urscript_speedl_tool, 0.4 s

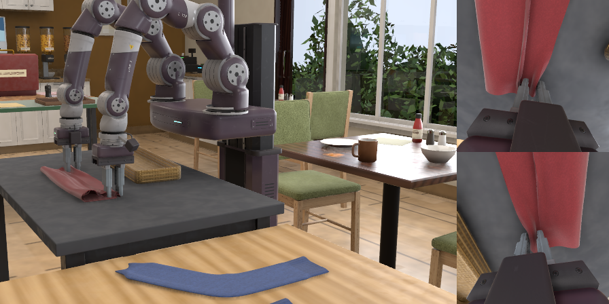R -478 358 1682, -2 100 -1, -85 -2 -52, 20. L -293 359 1387, -3 100 -2, 85 3 53, 20. Base. Camera 372, 0 18 98, 100 0 0

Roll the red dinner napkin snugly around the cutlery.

speedl(in_tool([0.000, 0.025, 0.000, -0.01, -0.01, 0.00]), a=5) # right
rq_move(243) # right
speedl(in_tool([-0.001, -0.025, -0.001, 0.00, -0.01, 0.00]), a=5) # left
rq_move(242) # left
set_base([0.000, 0.000, 0.000])
